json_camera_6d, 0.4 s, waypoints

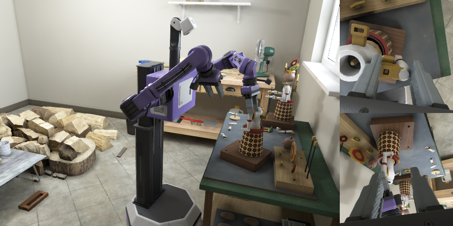R 199 -84 1169, 41 63 66, -79 -12 61, 41. L 407 -16 1330, 16 97 16, -66 23 -71, 43. Base. Camera 750, 3 -94 -34
{"right": {"position": [0.199, -0.084, 1.169], "rotation": [-0.464, 0.765, -0.446, -0.786, -0.125, 0.605], "gripper": 0.041}, "left": {"position": [0.407, -0.016, 1.330], "rotation": [0.733, -0.005, -0.680, -0.661, 0.227, -0.715], "gripper": 0.043}, "base": [0.000, 0.000, 0.000]}

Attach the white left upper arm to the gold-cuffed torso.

{"right": {"position": [0.199, -0.084, 1.169], "rotation": [-0.464, 0.765, -0.446, -0.786, -0.125, 0.605], "gripper": 0.041}, "left": {"position": [0.407, -0.015, 1.331], "rotation": [0.734, -0.009, -0.679, -0.661, 0.220, -0.717], "gripper": 0.057}, "base": [0.000, 0.000, 0.000]}
